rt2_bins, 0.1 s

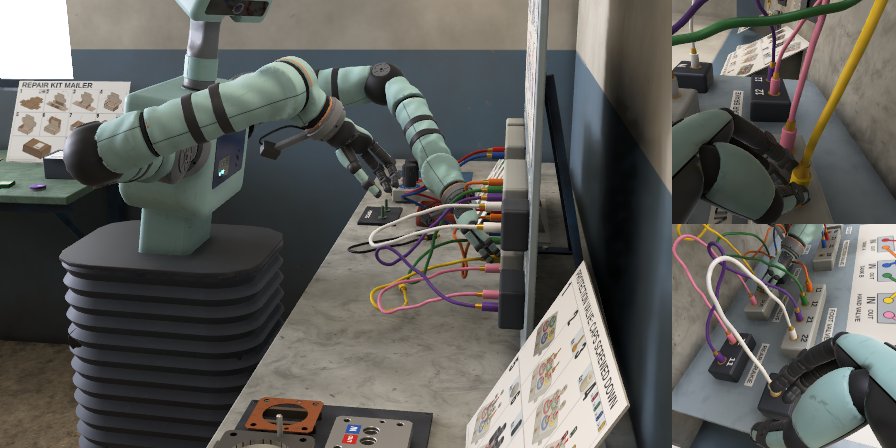R 487 -452 347, 58 -20 -79, 32 95 0, 27, tips 13 19 105, 18 59 105, 3 59 105. L 630 -81 132, 63 -14 -77, -4 98 -21, 6, tips 13 -30 104, 18 -50 106, 1 -48 104. Base. Camera 689 -1703 659, -20 94 -28, 98 21 -2

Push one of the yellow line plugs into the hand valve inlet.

0 128 128 128 128 128 128 168 128 128 128 128 128 128 128 128 128 128 128 128 128 128 128 255 129 128 128 128 128 128 127 127 129 128 128 128
